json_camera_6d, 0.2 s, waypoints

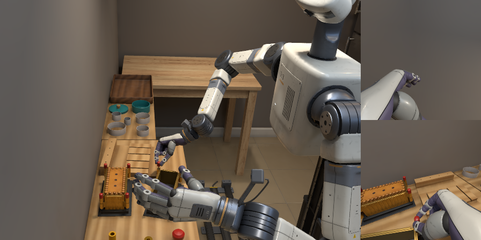R -82 167 1472, -38 92 -10, -83 -29 47, 0, tips 16 36 124, 17 57 125, 6 45 62, -10 43 56, -22 42 51. L -39 117 793, -61 -43 67, 76 -8 64, 96, tips 15 12 123, 21 -106 124, 4 -106 125, -13 -107 122, -28 -104 102. Base. Camera 953, 6 -88 -47
{"right": {"position": [-0.082, 0.167, 1.472], "rotation": [-0.405, -0.265, -0.875, -0.832, -0.290, 0.473], "gripper": 0.000, "thumb": [0.016, 0.036, 0.124], "index": [0.017, 0.057, 0.125], "middle": [0.006, 0.045, 0.062], "ring": [-0.010, 0.043, 0.056], "little": [-0.022, 0.042, 0.051]}, "left": {"position": [-0.039, 0.117, 0.793], "rotation": [0.224, -0.897, -0.380, 0.764, -0.081, 0.640], "gripper": 0.096, "thumb": [0.015, 0.012, 0.123], "index": [0.021, -0.106, 0.124], "middle": [0.004, -0.106, 0.125], "ring": [-0.013, -0.107, 0.122], "little": [-0.028, -0.104, 0.102]}, "base": [0.000, 0.000, 0.000]}

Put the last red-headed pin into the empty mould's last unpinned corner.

{"right": {"position": [-0.081, 0.173, 1.474], "rotation": [-0.405, -0.265, -0.875, -0.832, -0.290, 0.473], "gripper": 0.000, "thumb": [0.021, 0.064, 0.112], "index": [0.021, 0.031, 0.113], "middle": [0.006, 0.045, 0.062], "ring": [-0.010, 0.043, 0.056], "little": [-0.022, 0.042, 0.051]}, "left": {"position": [-0.039, 0.117, 0.793], "rotation": [0.224, -0.897, -0.380, 0.764, -0.081, 0.640], "gripper": 0.096, "thumb": [0.015, 0.012, 0.123], "index": [0.021, -0.106, 0.124], "middle": [0.004, -0.106, 0.125], "ring": [-0.013, -0.107, 0.122], "little": [-0.028, -0.104, 0.102]}, "base": [0.000, 0.000, 0.000]}
